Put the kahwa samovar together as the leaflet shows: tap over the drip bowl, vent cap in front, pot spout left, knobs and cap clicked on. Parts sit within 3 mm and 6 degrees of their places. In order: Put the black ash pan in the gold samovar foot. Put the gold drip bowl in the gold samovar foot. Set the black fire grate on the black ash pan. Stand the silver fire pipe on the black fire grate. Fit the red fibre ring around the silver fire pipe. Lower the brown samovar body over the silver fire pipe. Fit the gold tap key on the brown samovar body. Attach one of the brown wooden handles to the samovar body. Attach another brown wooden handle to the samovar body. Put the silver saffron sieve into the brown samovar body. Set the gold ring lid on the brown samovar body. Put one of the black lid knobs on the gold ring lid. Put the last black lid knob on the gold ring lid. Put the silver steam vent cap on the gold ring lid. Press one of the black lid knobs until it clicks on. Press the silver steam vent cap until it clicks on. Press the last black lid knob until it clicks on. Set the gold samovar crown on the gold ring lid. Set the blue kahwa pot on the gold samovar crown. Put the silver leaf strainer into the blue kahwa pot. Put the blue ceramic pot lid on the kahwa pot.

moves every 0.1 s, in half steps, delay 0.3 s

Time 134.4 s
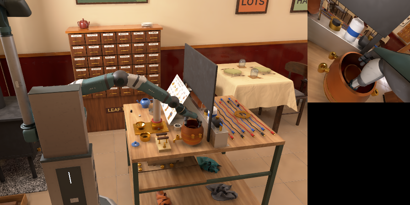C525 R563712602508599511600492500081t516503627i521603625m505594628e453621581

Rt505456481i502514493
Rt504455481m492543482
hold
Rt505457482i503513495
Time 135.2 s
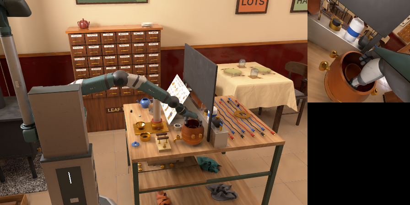C525 R563712602508599511600492500082t517506627i520606623m505598628e453621581

Rt506454481i503503499
Ri503501500
R498500500i502500500m492541482
Ri501498501
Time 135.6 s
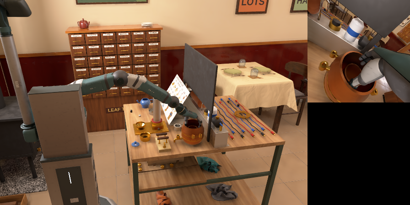C525 R563712602508599511600492500082t517505627i521606623m505597628e453621581

R496500500i500497501
Ri499498501
R496500498i498502500
R496500498m494542482
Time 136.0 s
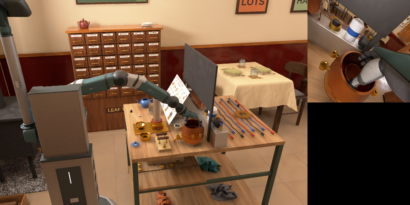C525 R563712602509599511600491500082t517504627i523604624m503597628e453621581

Ri499502499m495542482
R496496500
R496488500502502500500m496542483
R498474500t505457481
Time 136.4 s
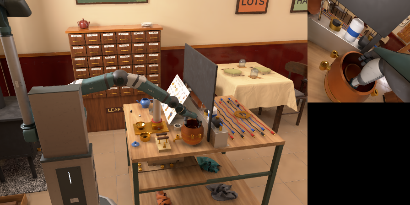C525 R562712602509599512600491500083t517504627i521605624m503597628e453620581

R502458500
R500454500m497542482
R500460500t506458481
R500472498t506458482m498542483
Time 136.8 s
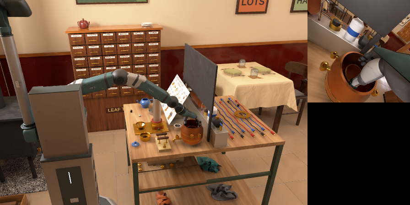C525 R562711602508599512600492499081t516504627i521602625m503597628e452619581

R500482498
Rt508458482
Rm498541482
Rm498541482
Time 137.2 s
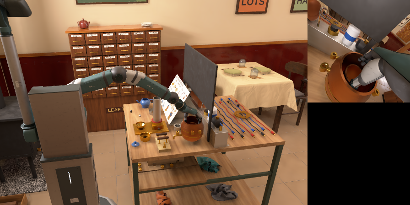C525 R562705602509599512600491499082t514503626i521602625m503597628e451615581

hold
hold
R492482504498498500500m498542483
R479462511498496500500t506458482
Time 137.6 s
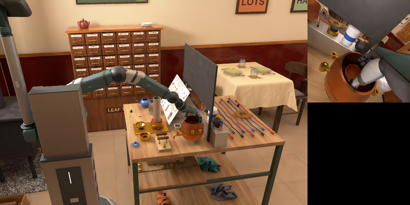C525 R562704602509599512600491499081t516503627i521602625m504597628e451615581

R465438520498494500500t505458482
R453418526500494500500
R446406529500494498500m497542483
R442402533500494498500
